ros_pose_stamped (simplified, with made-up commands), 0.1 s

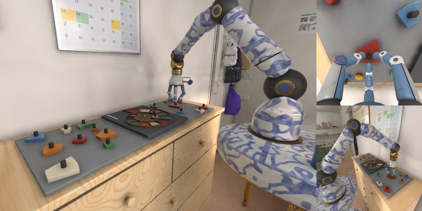R 548 -93 47, -1 0 -100, 49 87 0, 23, tips 0 -20 147, 17 10 146, -18 10 146. Base. Camera 26 662 266, 63 -73 -27, -75 -66 2
pose: {position: {x: 0.5478, y: -0.0929, z: 0.0475}, orientation: {x: -0.255, y: -0.967, z: 0.001, w: 0.002}}
gripper: {position: 0.0234}
thumb: {thumb_x: 0.0000, thumb_y: -0.0196, thumb_z: 0.1466}
index: {index_x: 0.0169, index_y: 0.0098, index_z: 0.1465}
middle: {middle_x: -0.0176, middle_y: 0.0095, middle_z: 0.1463}
base: {forward: 0.0000, left: 0.0000, turn_left: 0.000}

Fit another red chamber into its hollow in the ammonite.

pose: {position: {x: 0.5470, y: -0.0930, z: 0.0392}, orientation: {x: -0.256, y: -0.967, z: 0.001, w: 0.002}}
gripper: {position: 0.0162}
thumb: {thumb_x: 0.0000, thumb_y: -0.0146, thumb_z: 0.1466}
index: {index_x: 0.0129, index_y: 0.0078, index_z: 0.1465}
middle: {middle_x: -0.0136, middle_y: 0.0075, middle_z: 0.1463}
base: {forward: -0.0001, left: 0.0001, turn_left: 0.000}
